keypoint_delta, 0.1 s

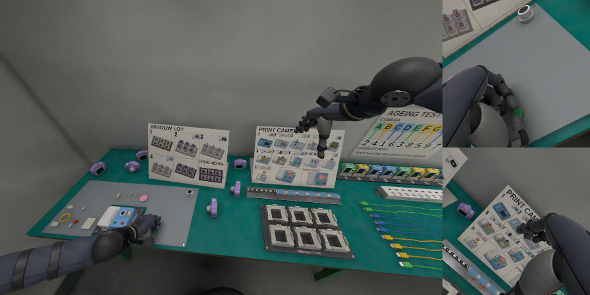R 261 270 347, 0 100 0, -11 0 99, 96, tips 15 -12 123, 21 106 124, 4 106 125, -13 107 122, -28 104 102. L -264 655 232, 12 99 -1, -9 0 -100, 2, tips 17 -34 106, 18 -59 108, 6 -44 74, -10 -41 65, -21 -39 60. Base. Camera 657, 0 65 76, 100 0 0

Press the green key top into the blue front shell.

R500500500 L500500500500500504499500495t501501500i500501499m500500500r500500499l500500500 B500500500
